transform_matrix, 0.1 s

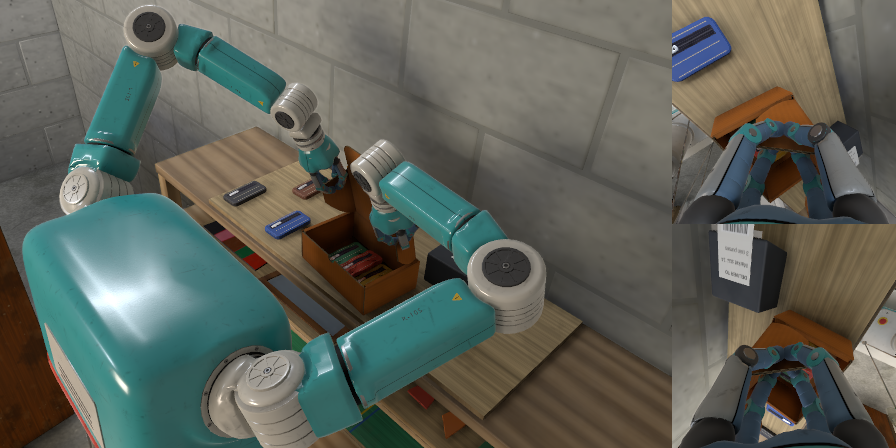R 475 -78 175, 42 5 -91, -81 48 -34, 2, tips 0 -8 122, 8 0 123, 0 8 123, -9 0 122. L 495 144 174, 40 -10 -91, 87 37 34, 4, tips 0 7 123, 7 0 123, 0 -10 123, -9 0 123. Base. Camera -191 -643 853, 53 60 -60, 76 -65 3
right matrix: -0.420 -0.806 0.418 0.475 -0.874 0.483 0.053 -0.078 -0.245 -0.343 -0.907 0.175; gripper: 0.002; thumb: 0.000 -0.008 0.122; index: 0.008 0.000 0.123; middle: 0.000 0.008 0.123; ring: -0.009 0.000 0.122
left matrix: -0.303 0.865 0.399 0.495 0.924 0.369 -0.098 0.144 -0.232 0.339 -0.912 0.174; gripper: 0.004; thumb: 0.000 0.007 0.123; index: 0.007 0.000 0.123; middle: 0.000 -0.010 0.123; ring: -0.009 0.000 0.123
base: 0.000 0.000 0.000

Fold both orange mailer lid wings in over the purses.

right matrix: -0.451 -0.788 0.419 0.475 -0.856 0.514 0.047 -0.076 -0.252 -0.338 -0.907 0.174; gripper: 0.000; thumb: 0.000 0.001 0.117; index: -0.009 0.000 0.113; middle: 0.001 -0.007 0.114; ring: 0.005 0.000 0.114
left matrix: -0.335 0.852 0.401 0.493 0.911 0.402 -0.092 0.142 -0.240 0.335 -0.911 0.173; gripper: 0.000; thumb: 0.001 0.000 0.119; index: -0.005 0.002 0.116; middle: 0.003 0.000 0.117; ring: 0.002 0.002 0.117
